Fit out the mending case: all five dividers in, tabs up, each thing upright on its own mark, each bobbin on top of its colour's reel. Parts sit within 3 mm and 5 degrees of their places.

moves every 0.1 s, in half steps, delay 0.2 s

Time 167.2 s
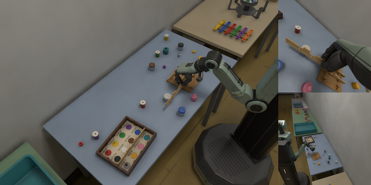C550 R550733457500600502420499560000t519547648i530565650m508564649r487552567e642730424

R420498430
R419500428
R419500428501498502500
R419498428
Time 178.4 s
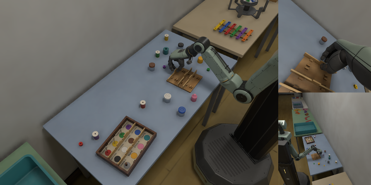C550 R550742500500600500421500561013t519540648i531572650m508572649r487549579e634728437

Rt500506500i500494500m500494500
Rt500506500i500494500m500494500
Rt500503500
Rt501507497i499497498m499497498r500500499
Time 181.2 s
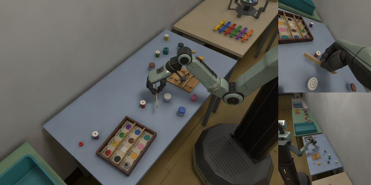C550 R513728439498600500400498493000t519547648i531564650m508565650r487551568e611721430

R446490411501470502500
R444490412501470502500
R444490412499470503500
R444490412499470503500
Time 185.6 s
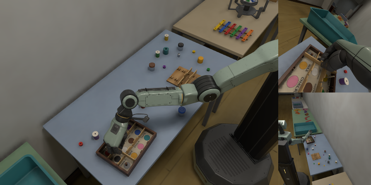C550 R469739365498600498443497418000t519547648i531564650m508565650r487551568e568684408

hold
R500502500
hold
hold
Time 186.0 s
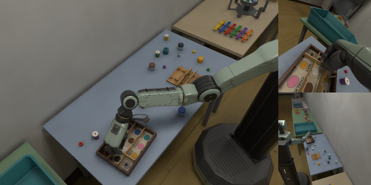C550 R469740365498600498443497418000t519547648i531564650m508565650r487551568e568684408

R500506500
R500512500
R500512500
R500508500
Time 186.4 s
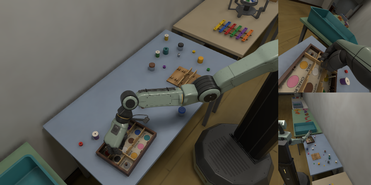C550 R469741365498600498443497418000t519547648i531564650m508565650r487551568e568684408

R500506500
R500506500
hold
hold
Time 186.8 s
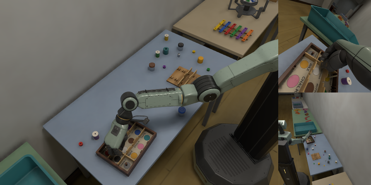C550 R469743365498600497443497418000t519547648i531564650m508565650r487551568e568684408

hold
Rt501509497i499495498m500495497
Rt501500500i500499500m500499500
Rt500499500i500501500m500501500
R500500500498502501500i500501500
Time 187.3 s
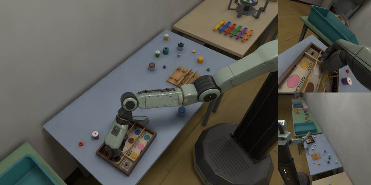C550 R469743365498600497443497418000t519546649i531565650m508565650r487551568e568684408

Rt500500499i500501500m500501500
R500500500500500500500t500499500i500502500m500501500
R500490500t500496500i500506500m500506500r500500501
R503478501t500495500r500498506
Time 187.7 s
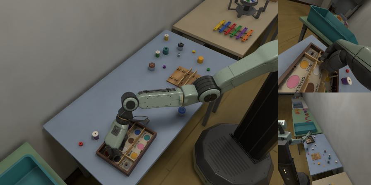C550 R469743365498600497442496418003t519544648i531566650m508567650r487551568e568685408

R507468508500502500500t500496500r500499506
R514466517499506498500t500499500r500499506
R526476534499512498500r500499506
R537488546502518499500r500499505
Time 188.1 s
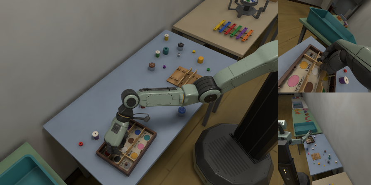C550 R470737367498600497441496420013t519540648i531572650m508572650r487550574e570688409

R544496555502520499500r500499504
R549498564501524497500i499500500
R556500572501526497500
R560502579501528497500
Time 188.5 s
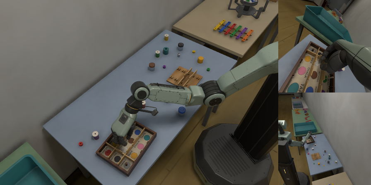C550 R481735381498600497427497432013t519540649i531572650m508572650r487548579e581701414

R564504583501530497500
R565504585501532497500
R565502585501532497500
R565502585501532497500
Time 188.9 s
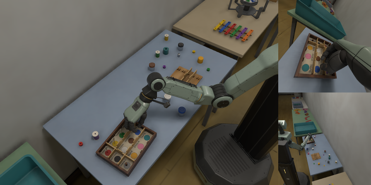C550 R493735397498600498415497448013t519540649i530572650m508572650r487548579e596714420

R565504585501532497500
R565504585501532497500
R565502585503532496500
R565502585503532496500
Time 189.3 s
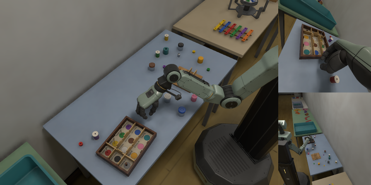C550 R508735415498600498405497470013t519540649i530572650m508572650r487548579e611721425

R565504585501530497500
R566504587501530497500
R565502585501532497500
R565502585503532496500
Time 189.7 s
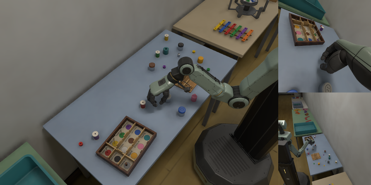C550 R522735434498600498400498493013t519540649i530572650m508572650r487548579e623726427

R566504587503532496500
R565504585501532497500
R565502585502532499500
R566502587503532498500
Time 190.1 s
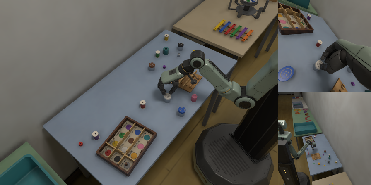C550 R536736452499600498402499517013t519540649i530572650m508572650r487548579e633728428

R566502587503532496500
R565502585501532497500
R564504586501532497500
R562502582503530498500
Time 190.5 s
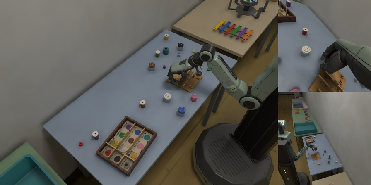C550 R551736471499600499409500540013t519540649i530572650m508572650r487548579e641730428

R557502574503528498500
R543502556502522499500
R528502539502514499500
R514502522501508497500
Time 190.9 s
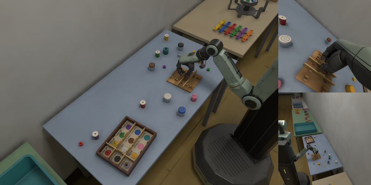C550 R563736487499600499419499558013t519540649i530572650m508572650r487548579e644730429

R505500509
R501500502502500499500
R500500500
hold
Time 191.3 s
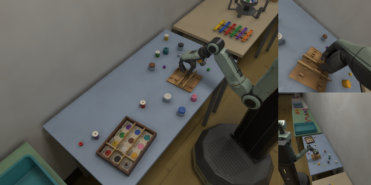C550 R565736490500600500421500561013t519540649i530572650m508572650r487548579e644730429

hold
R496516500
R495528498
R497526499
R500516500
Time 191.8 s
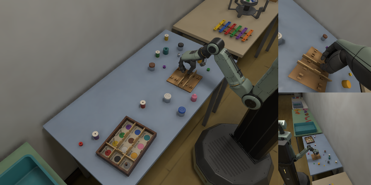C550 R564739489500600500420500561013t519540649i530572650m508572650r487548579e645730428

R500510500
R500508500
hold
hold
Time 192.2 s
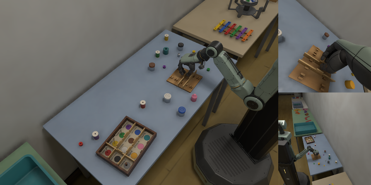C550 R564742490500600500420500561013t519540649i530572650m508572650r487548579e646730427

hold
Rt501503500i500497500m500496500
Rt501505500i500495500m500495500
Ri500495500m500495500
Rt500504500i500495500m500494500
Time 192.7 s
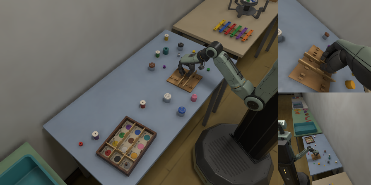C550 R564742489500600500420500561008t519543649i530570650m508569650r487548579e646730427

Rt500504500i500495500m500495500
Rt499500500i500498500m500499500
Rt501507497i499497498m500498497r500500499
Rt501515494i499495497m500495496r500500496
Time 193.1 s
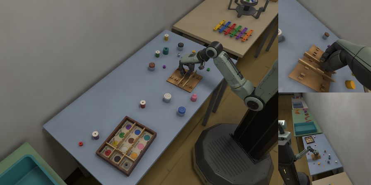C550 R564742489500600500420500561002t520545649i531565651m508565651r487548579e646730427

Rt502519493i498492497m499492496
Rt502517494r500500496
R499496498i498492497m499492496r500500497
R494482494500498500500i499492496r500500497
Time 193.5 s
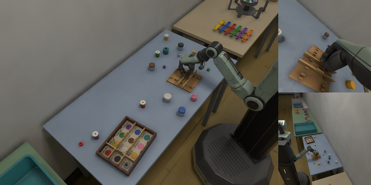C550 R564742489500600500420500561000t520547648i530565650m508565650r487549575e646730427

R487466484500494500500r500501497
R471460464500484500500
R455464443498476501500i498492497r500501497
R444472428498470501500
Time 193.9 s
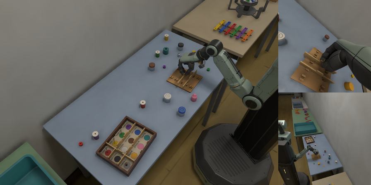C550 R559735484500600500416500554000t520547648i531565649m508565649r487549571e643730429

R439482422500468500500r500501497
R438488420501466502500
R437490419499466503500
R437490419499466503500r500501499
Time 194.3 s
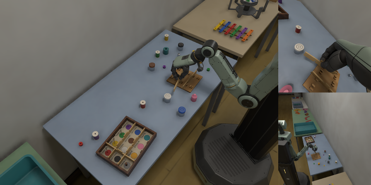C550 R546732466499600501405499532000t520547648i530565649m508565649r487551568e637729430

R437490419498466501500
R435490419498466501500
R435490419499466503500
R435490419499466503500
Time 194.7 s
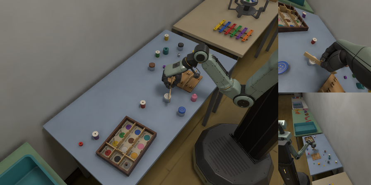C550 R534729451499600501400499509000t520547648i530565649m508565649r487551567e628727430

R437490419497466504500
R435490419499468503500
R435490419499468503500
R435490419499466503500
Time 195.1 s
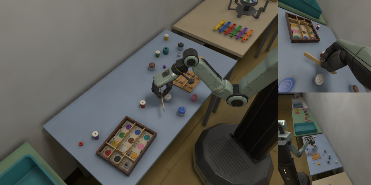C550 R520727433498600501401498484000t520547648i530565649m508565649r487551567e616724429

R437490419499466503500
R435490419499466503500
R436490421499466503500
R435490419499466503500
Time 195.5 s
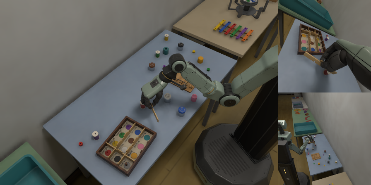C550 R506725415497600501409497459000t520547648i530565649m508565649r487551567e603718425

R435490419499466503500
R435490419499468503500
R435490419499468503500
R438496420501468502500
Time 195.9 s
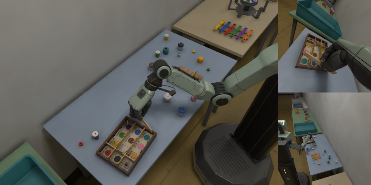C550 R490723394496600500424497435000t520547648i530565649m508565649r487551567e589709421

R440506426502470503500
R451526440500474504500
R465544458499482503500
R480548477498490501500
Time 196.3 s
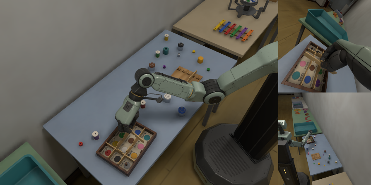C550 R479725381495600501438498421000t520547648i530565649m508565649r487551567e577697415

R491540491
R498524501499500503500
R501508502
hold
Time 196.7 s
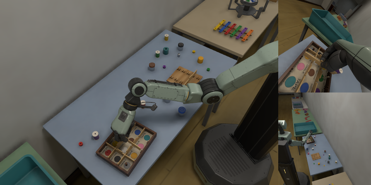C550 R477733377495600500442497418000t520547648i530565649m508565649r487551567e576696414

hold
hold
R501502502498498501500
R501504502497496502500
R501504502497494502500
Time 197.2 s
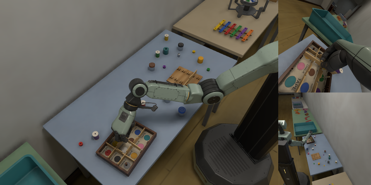C550 R477733377495600500442497418000t520547648i530565649m508565649r487551567e577696414

R503504501499494503500
R503506501
R500510500
R500510500
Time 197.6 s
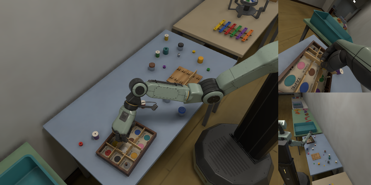C550 R477735378493600498446494416000t520547648i530565649m508565649r487551567e577697415

R502510499
R502508499497500499500
R502504499
R500502500498500497500
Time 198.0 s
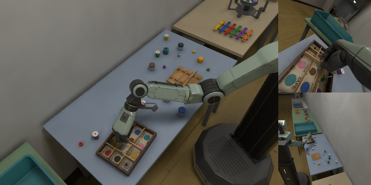C550 R477736378493600498446494416000t520547648i530565649m508565649r487551567e577697415

R498504501497500495500
R498504501497500495500
R498504501
hold
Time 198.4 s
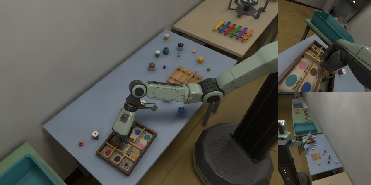C550 R477737378496600496445494416000t520547648i530565649m508565649r487551567e576696415

hold
hold
R500504500498500497500
R500508500496498493500
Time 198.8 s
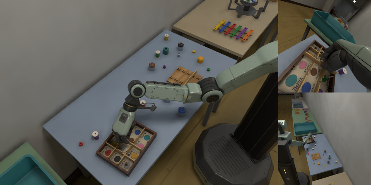C550 R477738378496600495445494416000t520547648i530565649m508565649r487551567e576696415

R498508501
R500508500
R502508499
R502506499
